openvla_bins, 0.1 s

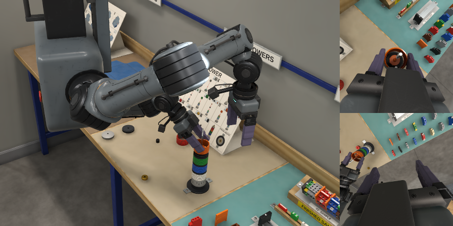R 200 52 1256, -3 83 55, 27 54 -80, 94. L 117 112 1560, 62 75 22, -35 51 -79, 54. Base. Camera 1160, 3 -83 -55

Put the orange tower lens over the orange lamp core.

128 128 128 128 128 128 255 128 130 130 128 128 128 134 128 128 128
